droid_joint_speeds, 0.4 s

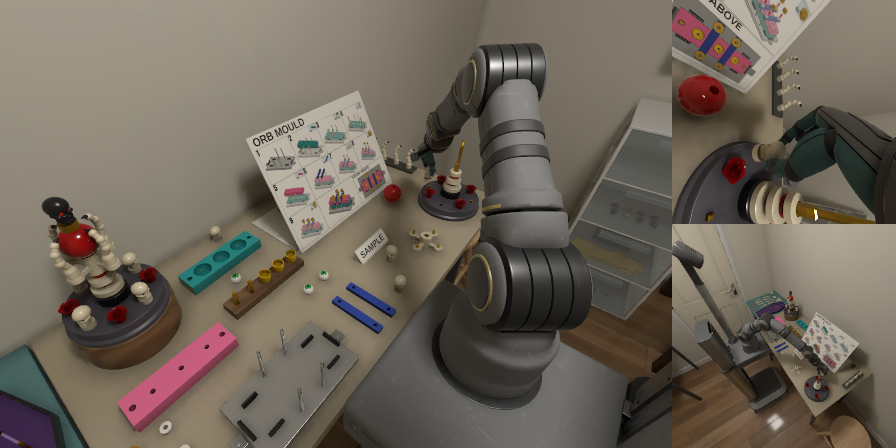R joints 50 45 -4 84 -16 12 -5, 397 -477 906, -20 -23 -95, 78 -63 -1, 11, tips 13 23 104, 13 55 105, 6 38 53. Torso joints 579. Base. Camera 60 336 1400, 50 -59 -64, -76 -65 0

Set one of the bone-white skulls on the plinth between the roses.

[0.05, 0.15, 0.02, -0.20, 0.01, 0.05, -0.02, 1.00, 0.000, 0.000, 0.000, 0.000, 0.000, 0.000, 0.000, 0.000, 0.000, 0.000, 0.000, 0.000, 0.000]
